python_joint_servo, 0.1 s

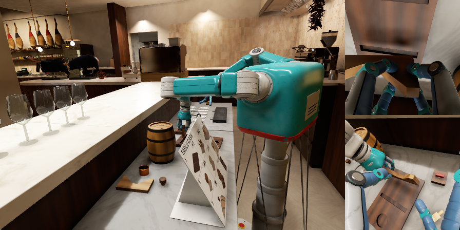R joints 101 51 -107 102 128 -9 127, 520 -30 274, 30 75 -59, 21 -65 -73, 64, tips 0 -38 123, 96 0 108, 0 39 123, -96 0 108. L joints 80 42 -89 92 -102 65 -124, 506 142 113, 17 -5 -98, -95 24 -18, 19, tips 0 18 121, 19 0 122, 0 -14 122, -14 0 122. Torso joints 504. Base. Camera -328 997 555, 71 -65 -28, -68 -73 -4
right.servo_j([1.762, 0.898, -1.863, 1.784, 2.239, -0.156, 2.219])
right.gripper.move(0.064)
right.move_thumb(0.000, -0.038, 0.123)
right.move_index(0.096, 0.000, 0.108)
right.move_middle(0.000, 0.039, 0.123)
right.move_ring(-0.096, 0.000, 0.108)
left.servo_j([1.402, 0.728, -1.554, 1.612, -1.776, 1.133, -2.167])
left.gripper.move(0.019)
left.move_thumb(0.000, 0.018, 0.121)
left.move_index(0.019, 0.000, 0.122)
left.move_middle(0.000, -0.014, 0.122)
left.move_ring(-0.014, 0.000, 0.122)
torso.move(0.504)
base.move(0.000, 0.000, 0.000)

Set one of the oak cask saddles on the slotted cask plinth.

right.servo_j([1.771, 0.994, -1.840, 1.850, 2.240, -0.200, 2.206])
right.move_ring(-0.096, 0.000, 0.109)
left.servo_j([1.392, 0.697, -1.596, 1.565, -1.807, 1.143, -2.238])
left.gripper.move(0.004)
left.move_thumb(0.000, -0.007, 0.104)
left.move_index(-0.018, 0.000, 0.092)
left.move_middle(0.000, 0.021, 0.090)
left.move_ring(0.021, 0.000, 0.091)
